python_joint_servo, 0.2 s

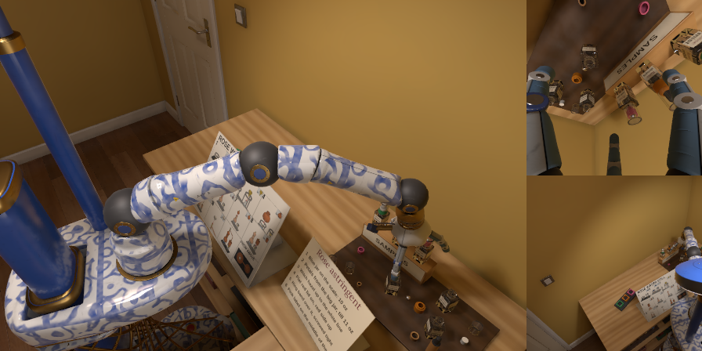R joints 13 63 -17 48 27 57 -63, 732 -194 167, 30 5 -95, 80 54 28, 142, tips 0 -93 141, 71 41 146, -71 41 146. Torso joints 572. Base. Camera 217 -645 978, 19 71 -68, 96 -29 -4
arm.servo_j([0.220, 1.093, -0.290, 0.829, 0.480, 1.001, -1.108])
arm.gripper.move(0.142)
arm.move_thumb(0.000, -0.093, 0.141)
arm.move_index(0.071, 0.041, 0.146)
arm.move_middle(-0.071, 0.041, 0.146)
torso.move(0.572)
base.move(0.000, 0.000, 0.000)

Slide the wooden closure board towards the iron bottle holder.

arm.servo_j([0.227, 1.147, -0.273, 0.841, 0.486, 0.935, -1.125])
arm.move_thumb(0.000, -0.092, 0.141)
